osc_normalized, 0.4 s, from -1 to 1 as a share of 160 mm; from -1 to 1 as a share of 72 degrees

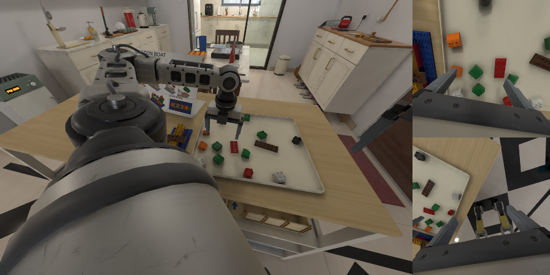R 402 27 263, 0 0 -100, 0 -100 0, 110. L 322 393 83, 0 0 -100, 70 -71 0, 106. Base. Head 62 44. Camera 79 72 447, 34 63 -70, 88 -47 0

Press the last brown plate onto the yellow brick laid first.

[0.000, 0.000, 0.000, 0.000, 0.000, 0.000, -1.00, 0.579, -0.323, -0.009, -0.004, 0.000, -0.058, -0.92, 0.000, 0.000, 0.000, 0.000, 0.000]
